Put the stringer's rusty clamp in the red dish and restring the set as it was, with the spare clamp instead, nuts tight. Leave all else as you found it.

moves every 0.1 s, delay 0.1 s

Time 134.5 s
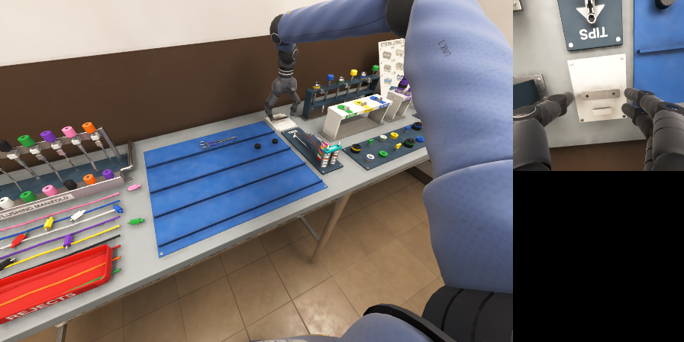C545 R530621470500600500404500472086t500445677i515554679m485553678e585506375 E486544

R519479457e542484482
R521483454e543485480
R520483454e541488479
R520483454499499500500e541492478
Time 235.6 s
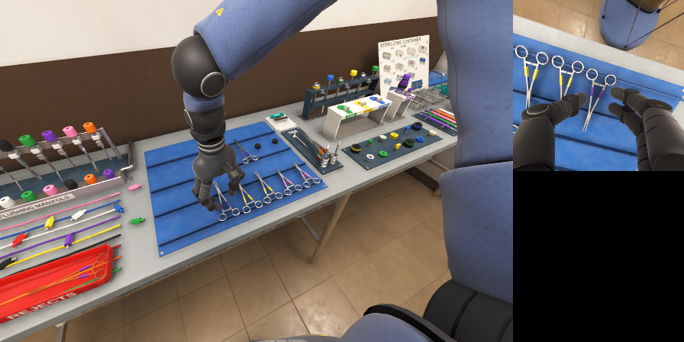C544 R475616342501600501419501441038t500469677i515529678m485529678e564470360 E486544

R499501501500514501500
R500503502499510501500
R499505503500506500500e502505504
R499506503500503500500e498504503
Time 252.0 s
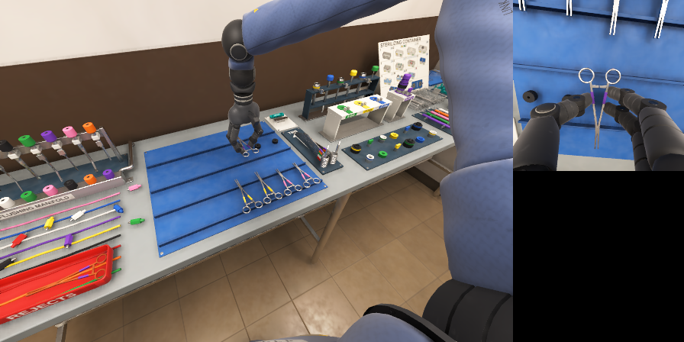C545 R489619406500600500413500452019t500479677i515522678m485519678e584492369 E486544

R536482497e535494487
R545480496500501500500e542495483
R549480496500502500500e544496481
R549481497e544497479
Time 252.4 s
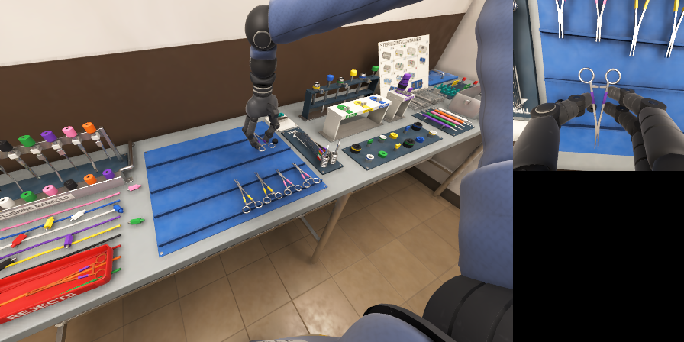C545 R506611405499600501412500453019t500479677i515522678m485519678e598488363 E486544

R549480497e541497478
R549480497499502499500e541498477
R549480496e540500476
R550483496500501499500e539502475
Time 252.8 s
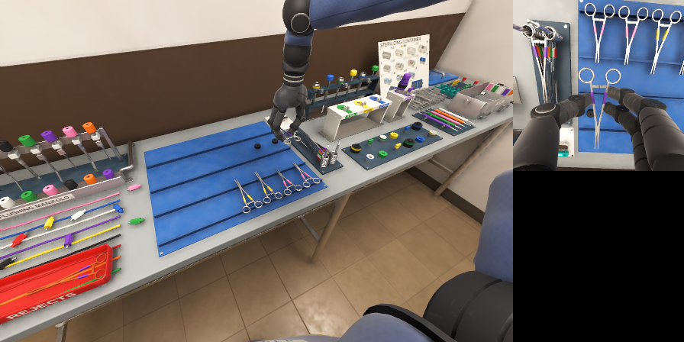C544 R528603405499600500411499455019t500479677i515522678m485519678e618486353 E486544

R551485497500502499500e538504475
R551490497e537508477
R549497497500501499500e534512479
R540505497500501499500e527513484
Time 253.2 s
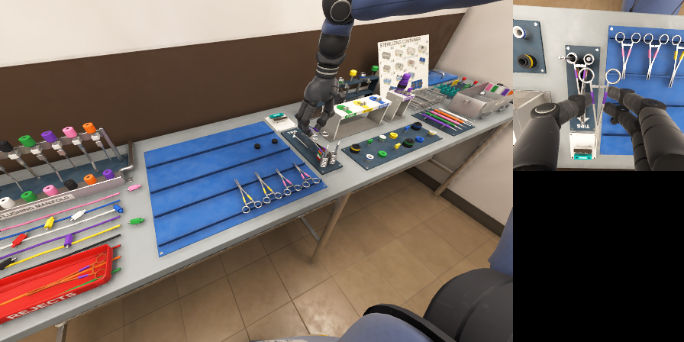C544 R551599404498600500410499457019t500479677i515522678m485519678e636489341 E486544

R527508498500501499500e518512490
R514508499
R504505499
R499502498
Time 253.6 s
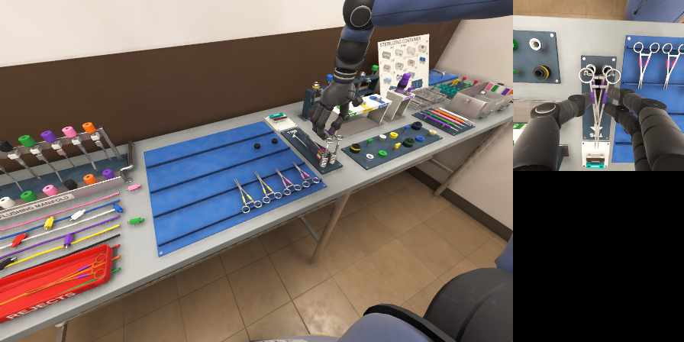C544 R562602404499600500409499458019t500479677i515522678m485519678e645493336 E486544

R499500498
hold
hold
R499498499
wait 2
R499503499499500500500
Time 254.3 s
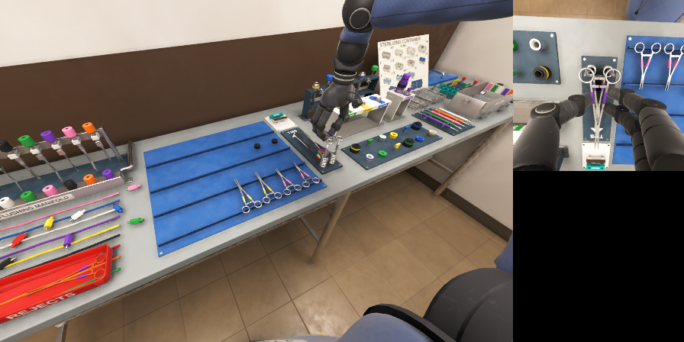C544 R562603403499600500409499458019t500479677i515522678m485519678e645493336 E486544

R499509500
R499515500
R499518499
R499518499e501509505
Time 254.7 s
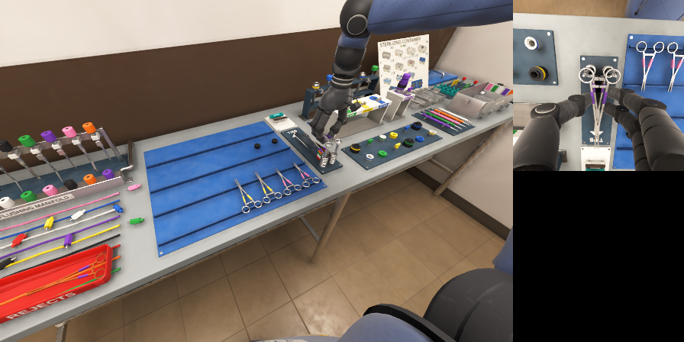C544 R562607404499600499409499458019t500479677i515522678m485519678e644495338 E486544

R499517498e500508505
R499513498e501508504
R499510499e502508503
R499507499e502507502
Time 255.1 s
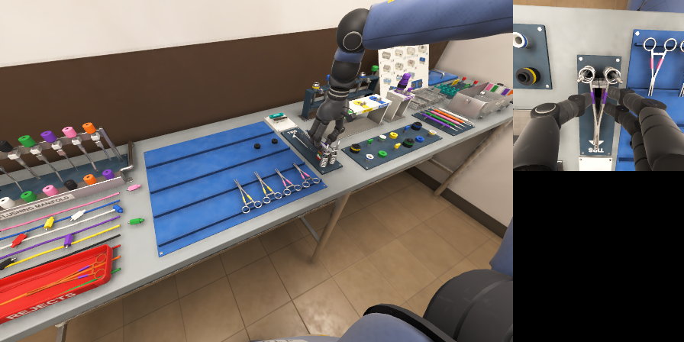C544 R562616404499600499409499458019t500479677i515522678m485519678e644499340 E486544

R499505499e501505502
R500502499
hold
hold
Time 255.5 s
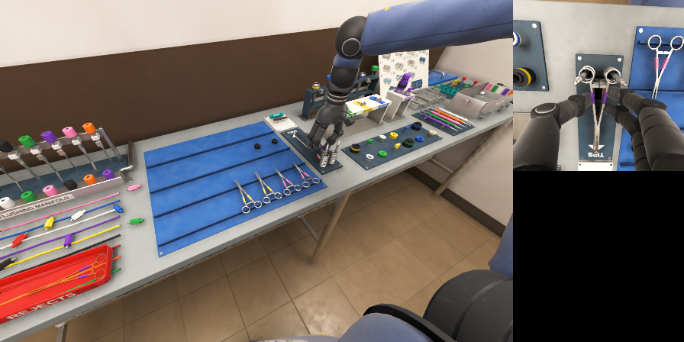C544 R562619404499600499409499458019t500479677i515522678m485519678e644500340 E486544

Rt500508497i500493497m500495498
Rt500503499i500498499m500498499
Rt500499500i500501500m500501500
Rt500498500i500502500m500502500
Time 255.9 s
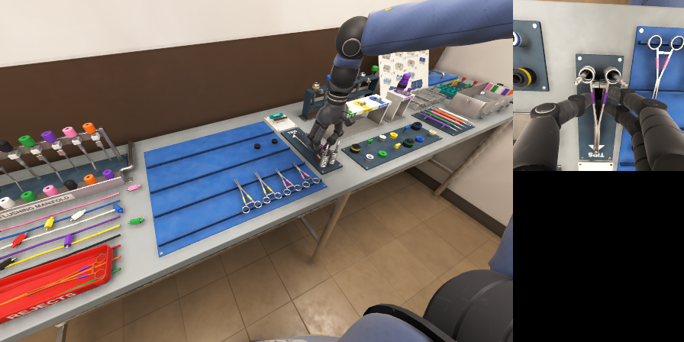C544 R562619404499600499409499458021t500478677i515523678m485520678e644500340 E486544

Rt500497500i500503500m500503500
Rt500496500i500504500m500504500
Rt500492500i500507500m500508500
Ri500504500m500507500
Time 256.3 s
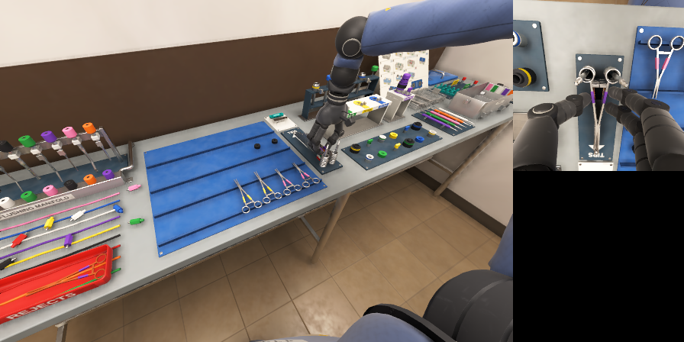C544 R562619404499600499409499458028t500475677i515527678m485523678e644500340 E486544

hold
hold
R499497498m500501500
R499492498
R499485499
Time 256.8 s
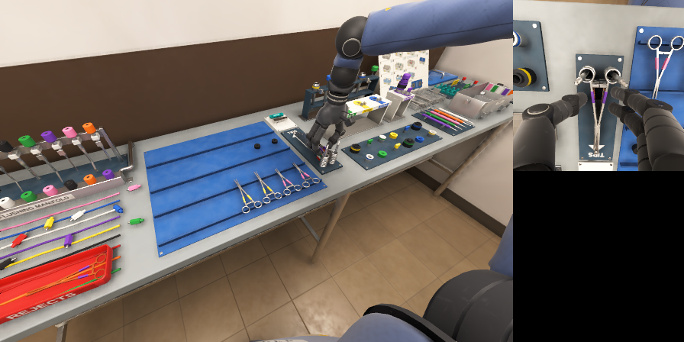C544 R562618404499600499409499458038t500469677i515530678m485529678e644499340 E486544

R499475499
R499468499e500488493
R499465499e498486493
R497465498e498488494
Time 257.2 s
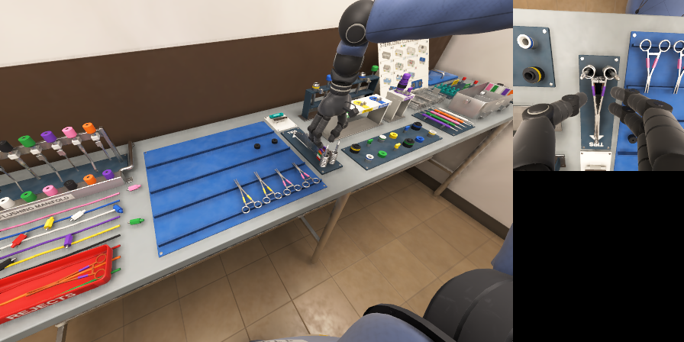C544 R562609404499600500409499458038t500469677i515530678m485529678e645496337 E486544

R490471492e496488496
R480480485e492489500
R469492477e488492506
R461503472500499500500e486496511
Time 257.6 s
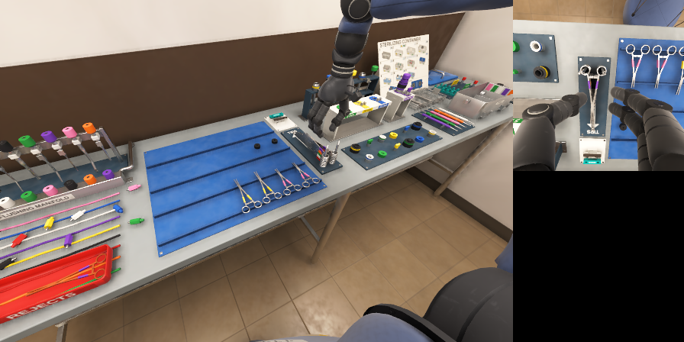C544 R556596399499600500409499458038t500469677i515530678m485529678e641488336 E486544

R457508469500498500500e484497513
R458510468e482498514
R458511469499499501500e480499516
R458511469499499501500e477498517
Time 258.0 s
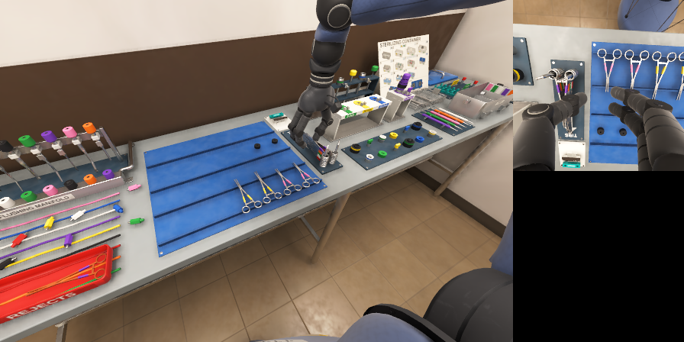C544 R540600388500600500410500456038t500469677i515530678m485529678e634486341 E486544

R457511469500499501500e475498518
R457512468500499501500e472499519
R457512468499498501500e470499519
R458512469e467500519
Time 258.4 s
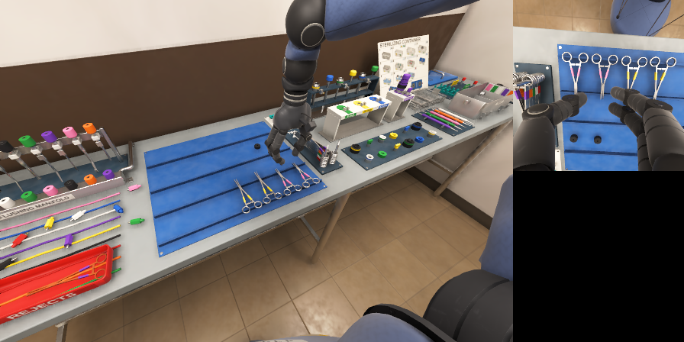C544 R520606372500600500411500455038t500469677i515530678m485529678e617483351 E486544

R458512469500499501500e464500519
R458512469500499501500e462501519
R459512470e460502518
R461514471500499501500e460504518
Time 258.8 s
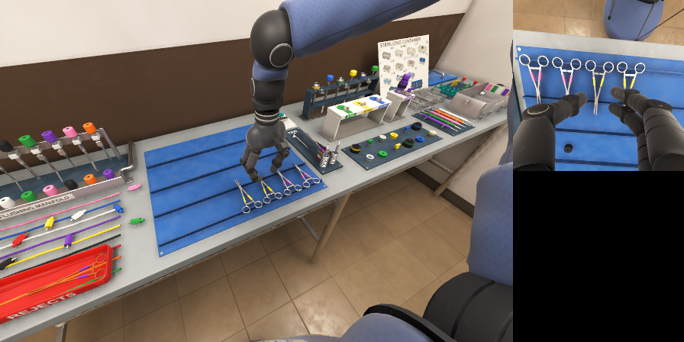C544 R504611361501600500412501453038t500469677i515530678m485529678e603481357 E486544

R472517479
R483518487499499501500
R493514494
R498508498
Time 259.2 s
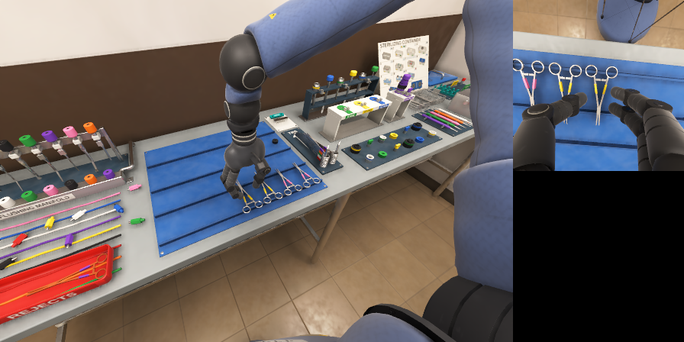C544 R492620351500600500412500452038t500469677i515530678m485529678e587485365 E486544

R499503498
R499500498
R499499499
hold
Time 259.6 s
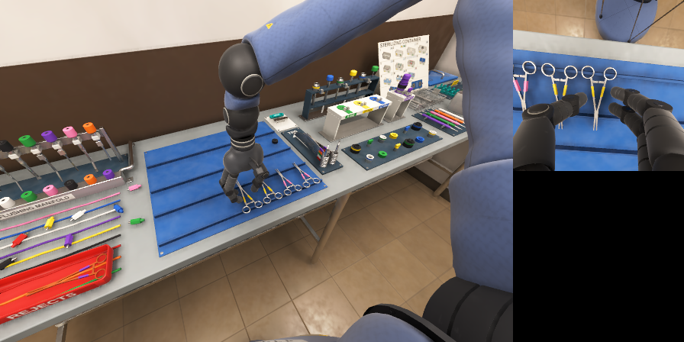C544 R491621351500600499412499452038t500469677i515530678m485529678e587486366 E486544

hold
hold
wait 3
R500503498
R501508498501501499500
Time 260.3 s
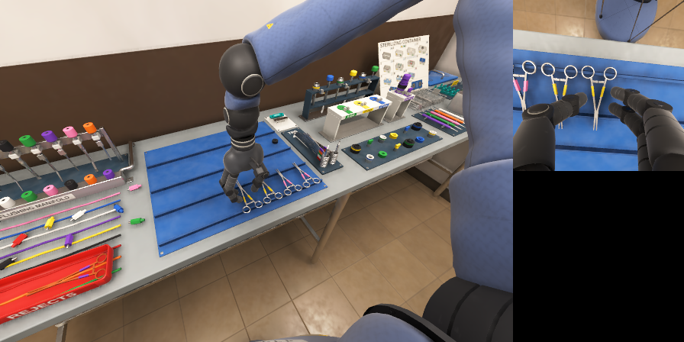C544 R491622351500600499412499452038t500469677i515530678m485529678e587486365 E486544

R501511499
R500511499
R500508498e500506503
R500505498e501503501
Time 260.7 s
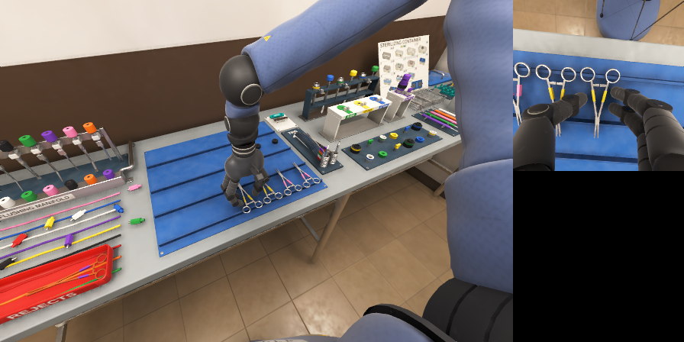C544 R492627351501600500412500453038t500469677i515530678m485529678e585489367 E486544

hold
R499500499
hold
hold
Rt500505500i500495500m500496500
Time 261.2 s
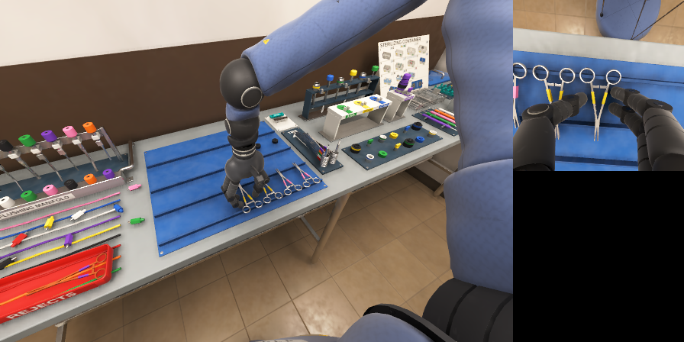C544 R492628351500600500412500453038t500469677i515530678m485529678e585489368 E486544

Rt500506500i500494500m500495500
Rt500506500m500495500
Rt500506500i500494500m500495500
Rt500506500i500494500m500495500
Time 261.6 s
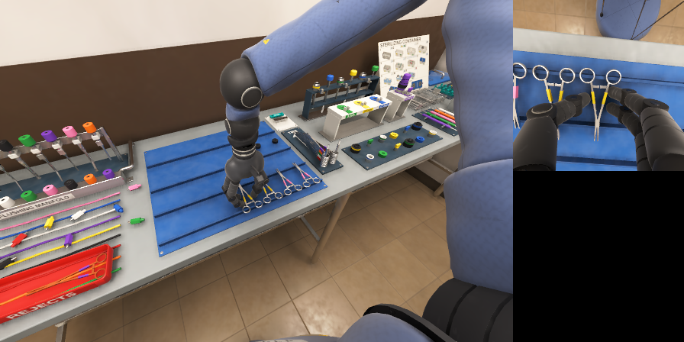C544 R492628351500600500412500453027t500475677i515524678m485524678e585489368 E486544

Rt500506500i500494500m500495500
Rt500501500i500499500m500495500
Ri500500499m500495500
Rt500503499i500497499m500499500
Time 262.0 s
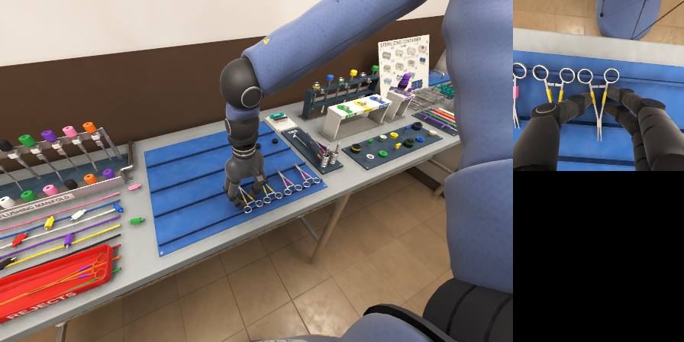C544 R492628351500600500412500453020t500478677i515522679m485519678e585489368 E486544

Rt500508498i500494498m500498499
Rt500511496i500491498m500496498
Rt500512495i500490497m500493497
R499498499t500511496
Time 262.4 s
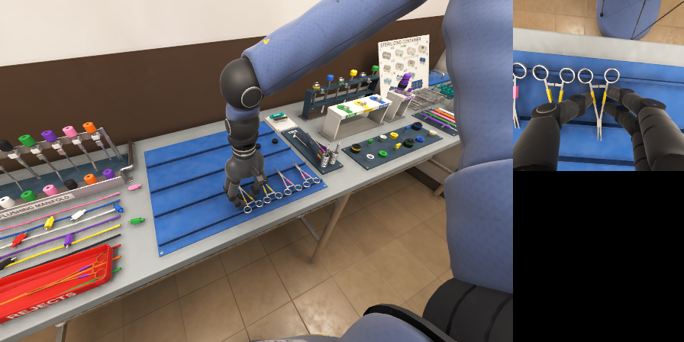C544 R492628351500600500412500453017t500480677i515521679m485519678e585489368 E486544

R499494499
R499489499
R500485498
R499483498
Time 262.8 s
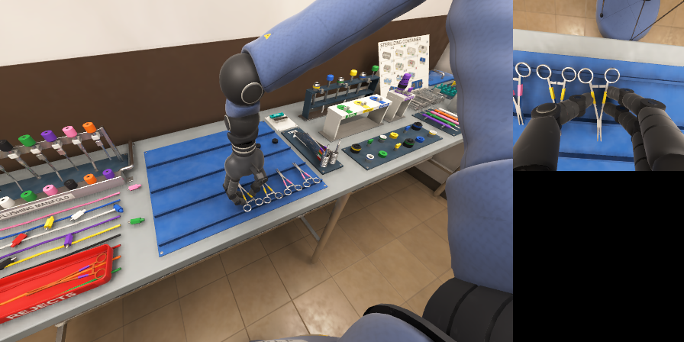C544 R492624351500600500412500453017t500480677i515521679m485519678e586487366 E486544

R499486499
R499492500
R499496499
hold
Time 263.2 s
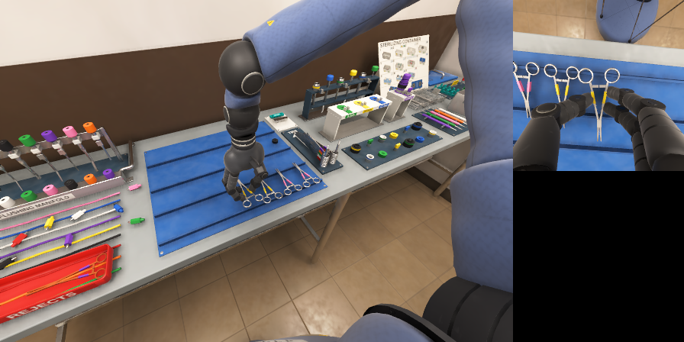C544 R492620351500600500412500453017t500480677i515521679m485519678e587485365 E486544

hold
hold
R503494501
R508489505e515495493
R519486513e529495489
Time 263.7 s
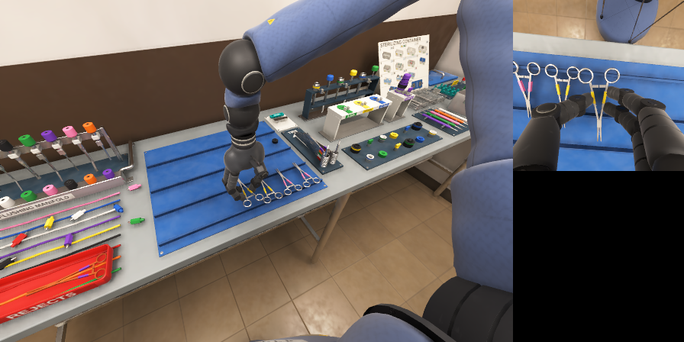C544 R493619352501600500412500453017t500480677i515521679m485519678e590483363 E486544

R530484521500502500500e542499485
R537484526e548503483
R540484529500502500500e548504481
R541483530e545504480
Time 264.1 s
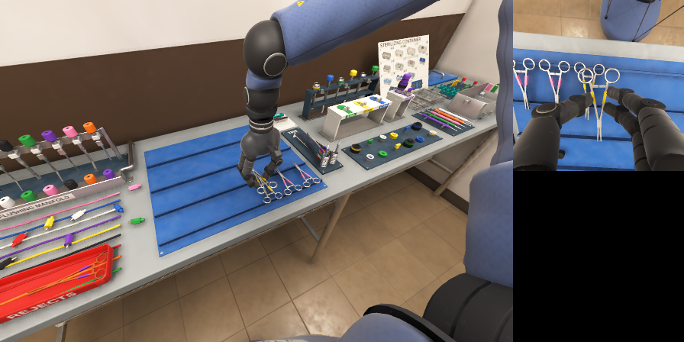C544 R505613360500600500411500454017t500480677i515521679m485519678e604483358 E486544

R541483530501502499500e541505480
R541484530501502499500e538505480
R541484529500502499500e534505480
R540483530501502499500e531506481
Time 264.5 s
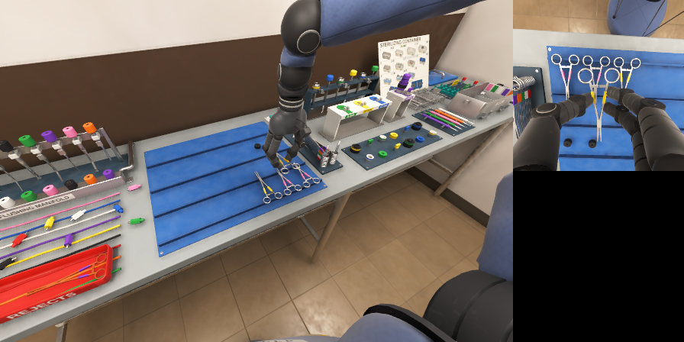C544 R523607374499600499410499457017t500480677i515521679m485519678e623485348 E486544

R541483530501502499500e528506482
R541484530501502499500e525506484
R541487530501502499500e521507486
R542492531500502499500e518508489
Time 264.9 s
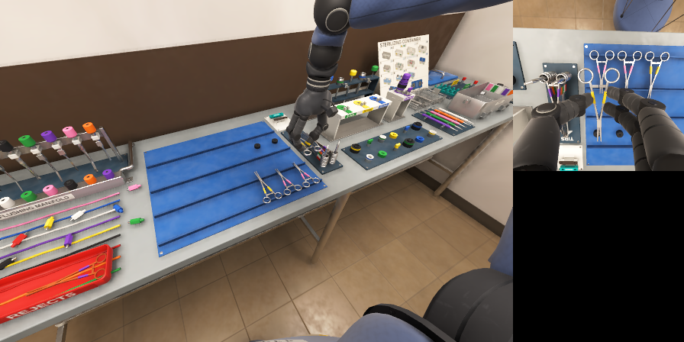C544 R542600388499600499409498459017t500480677i515521679m485519678e636488340 E486544

R540497530500502499500e515510493
R533503524e511510496
R523507516501501499500e508509498
R511507508
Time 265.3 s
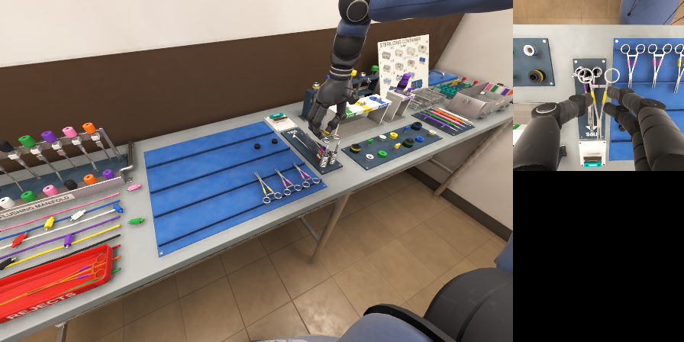C544 R559599401498600499408498462017t500480677i515521679m485519678e643491336 E486544

R502505502
R499502500
R499500499501500499500
hold
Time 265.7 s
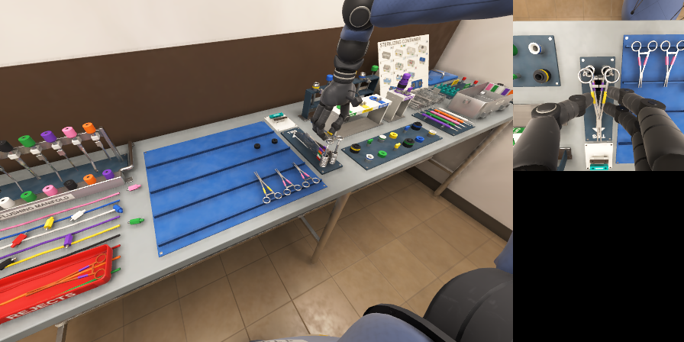C544 R562602404499600499407499462017t500480677i515521679m485519678e644493336 E486544

hold
R499498499
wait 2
R499503499
R499508499
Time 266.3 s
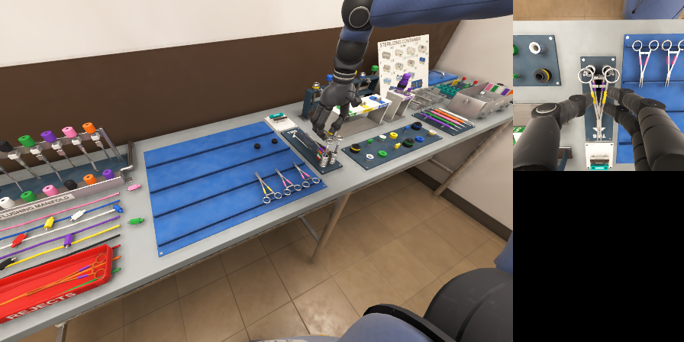C544 R562602404499600500407499462017t500480677i515521679m485519678e644493336 E486544

R500513499
R500516499
R499517499
R499517499e502509504
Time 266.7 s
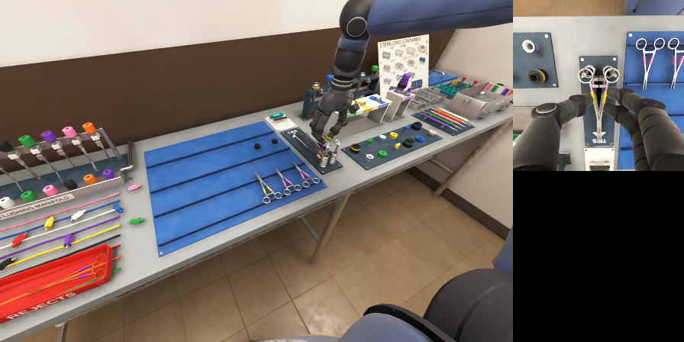C544 R562608404499600499407499462017t500480677i515521679m485519678e644496338 E486544

R499513498e502507503
R499509498e502506502
R500507499e502506502
R500505499e502505501
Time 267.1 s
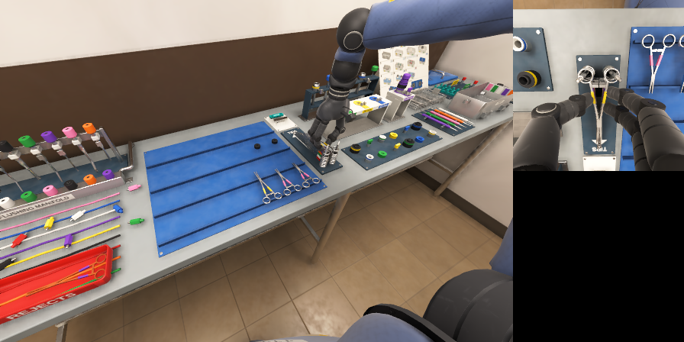C544 R562615404499600500407499462017t500480677i515521679m485519678e644498339 E486544

R499502499500500501500
hold
hold
Rt500507498i500492498m500495498
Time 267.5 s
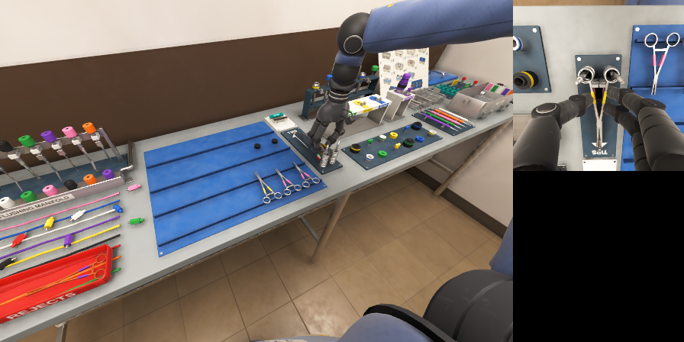C544 R562617404499600499407498462017t500480677i515521679m485518678e645499340 E486544

Rt500502499i500497499m500498499
Rt500499500i500501500m500501500
Rt500498500i500502500m500502500
Rt500497500i500504500m500504500
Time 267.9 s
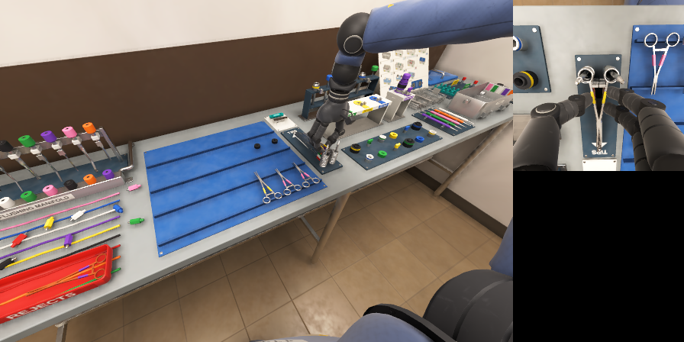C544 R562617404499600499407498462020t500479677i515522679m485519678e645499340 E486544

Rt500496500i500504500m500504500
Rt500491499i500507499m500508500
Ri500505499m500507500
Rt500495500
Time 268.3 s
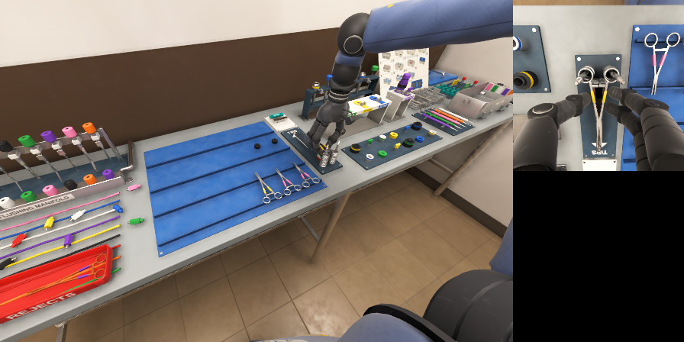C544 R562617404499600499407498462029t500474677i515527679m485524678e645499340 E486544

Ri500501500
R499497499
R499491499
R499484498
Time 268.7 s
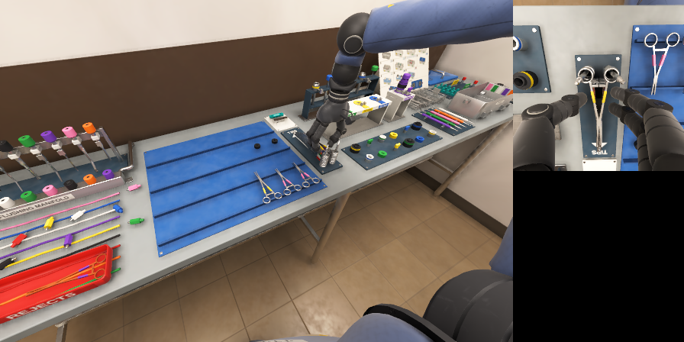C544 R562617404499600499407498462038t500469677i515530678m485529678e645499339 E486544

R499475498
R499467498e499487493
R499463499
R496465497
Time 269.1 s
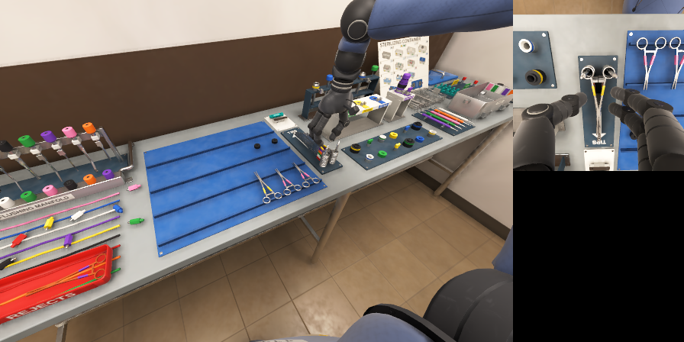C544 R562605404498600500407498462038t500469677i515530678m485529678e645493336 E486544

R485477487
R472489478500499499500e489490504
R463500471500498499500e485491508
R458507467500498500500e485495511
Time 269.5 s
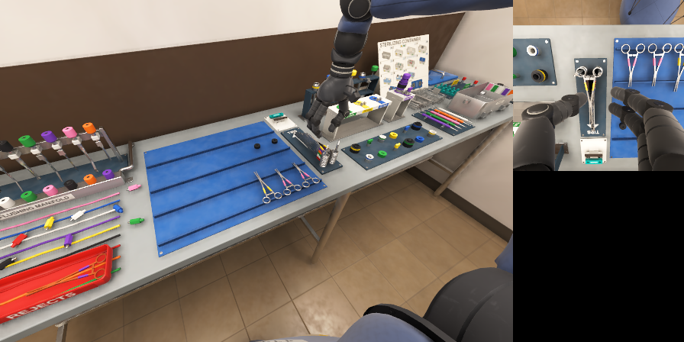C544 R556597399499600500408499462038t500469677i515530678m485529678e642490336 E486544

R458512466500498500500e484499514
R459515467e481499516
R459516468499498501500e479500518
R459516467499498501500e477501519
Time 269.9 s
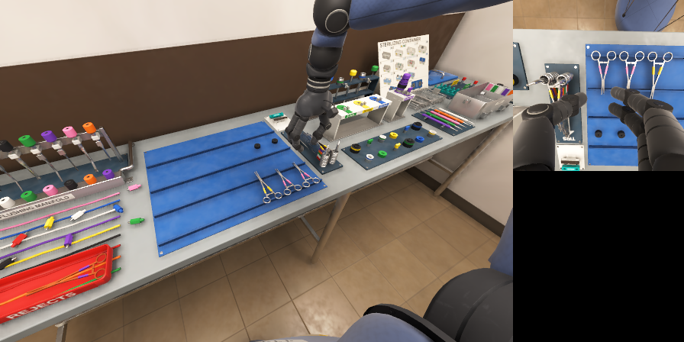C544 R536603383500600501409501459038t500469677i515530678m485529678e630486344 E486544

R459517467500498501500e473502520
R458517467500498501500e470501521
R459517468e467502522
R462518470500498501500e467504521
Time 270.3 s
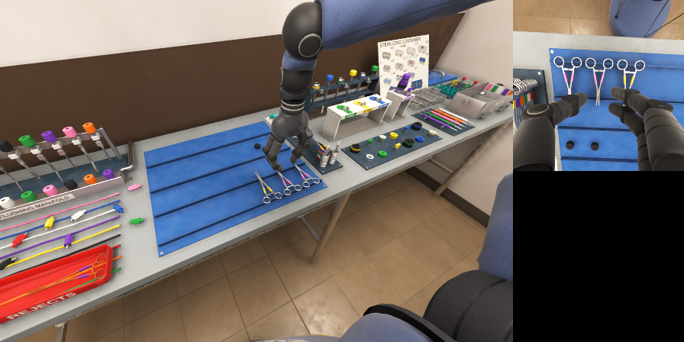C544 R520610370500600501410501457038t500469677i515530678m485529678e619485351 E486544

R472520477e475509518
R483521486e485513515
R492516493499500501500
R498509497
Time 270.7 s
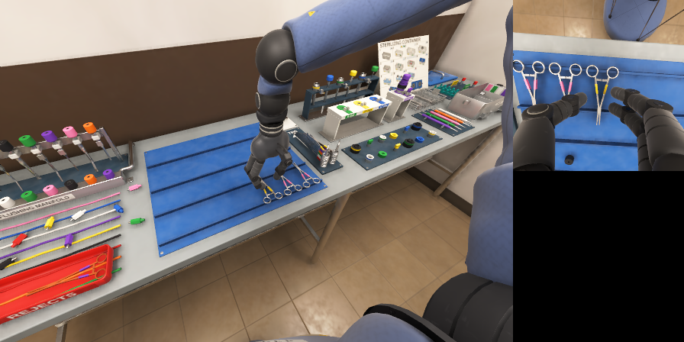C544 R508620360500600501411501455038t500469677i515530678m485529678e605487360 E486544

R500503499
hold
hold
R499503499
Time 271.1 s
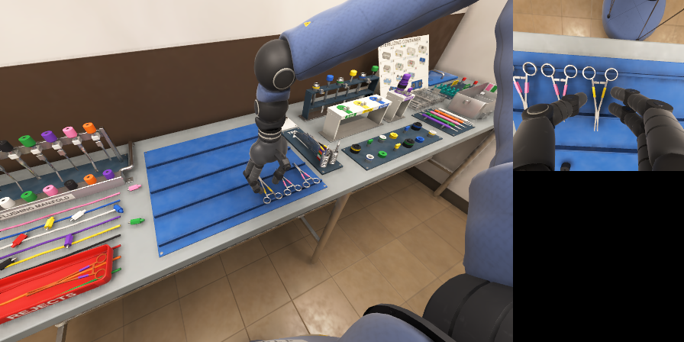C544 R508622360500600500411500455038t500469677i515530678m485529678e605488360 E486544

R499508499
R500511499
R500511499
R499508498
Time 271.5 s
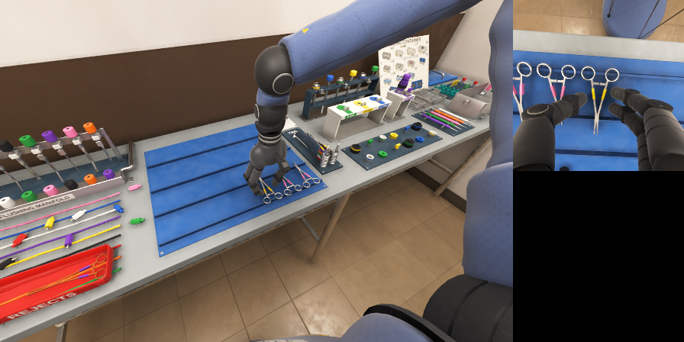C544 R508625360500600500411500455038t500469677i515530678m485529678e605491362 E486544

R499505498
hold
hold
hold
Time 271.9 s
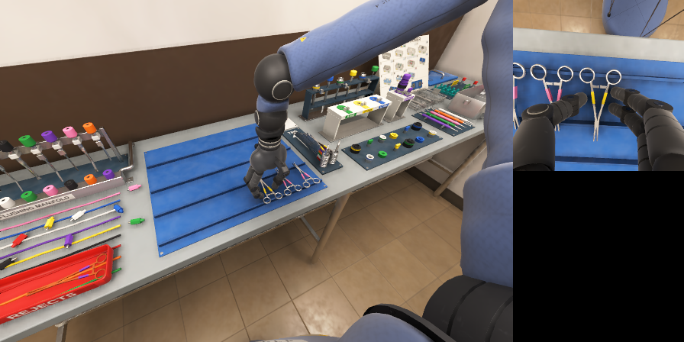C544 R508628360500600500411500455038t500469677i515530678m485529678e604493363 E486544

Rt500506500i500495500m500496500
hold
Rt500506500i500495500m500496500
Rt500506500i500495500m500496500
Rt500506500i500495500m500496500
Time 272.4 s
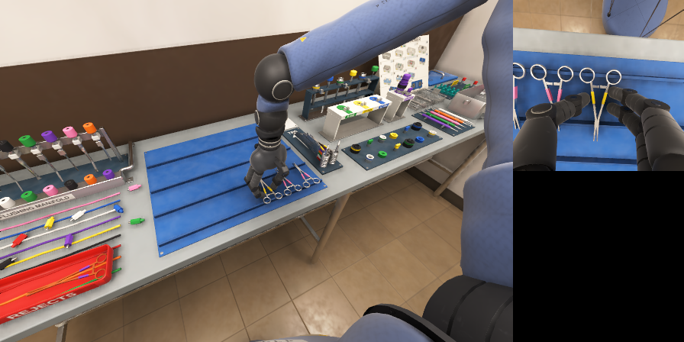C544 R508628360500600500411500455029t500474677i515525678m485525678e604493363 E486544

Rt500506500i500495500m500496500
Rt500501500i500500499m500496501
Ri500500499m500496500
Rt500499499m500495500
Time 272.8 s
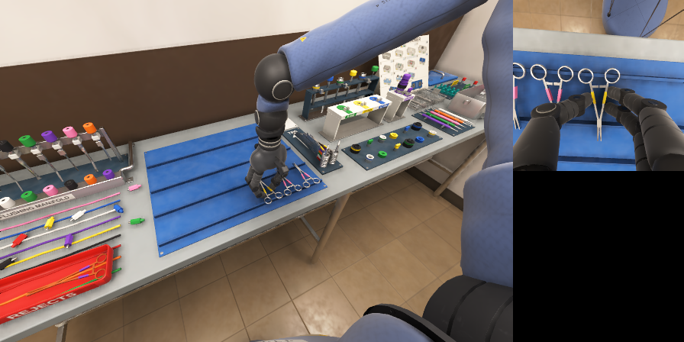C544 R508628360500600500411500455020t500479677i515523678m485521678e604493363 E486544

Rt500502499m500499499
Rt500506498i500498500m500498499
Rt500508498i500496499m500498499
R499497499t500508498i500495499m500496499
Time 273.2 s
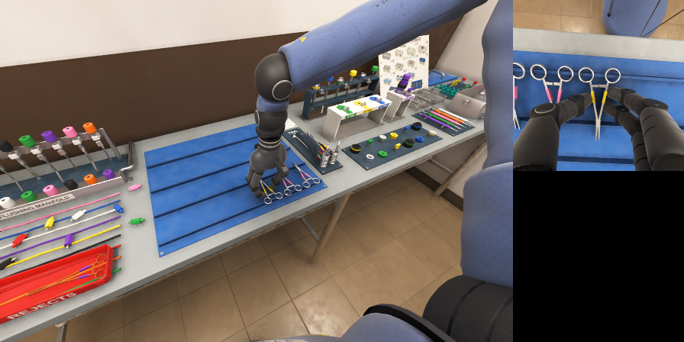C544 R508628360500600500411500455020t500479677i515523678m485519678e604493363 E486544

R499492499m500495499e503495496
R499487499i500494498m500494498
R499483499i500493498
R500485499
